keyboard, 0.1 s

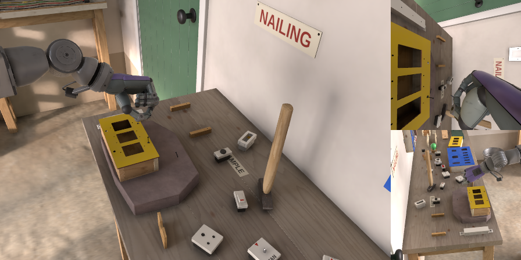R -88 442 601, 56 72 -41, 59 0 81, 0, tips 17 43 102, 20 51 102, 7 33 70, -8 29 64, -17 31 57. Base. Camera 601, 2 62 79, 100 -3 0

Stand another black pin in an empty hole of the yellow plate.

> a6 f2 w10 k2 l3
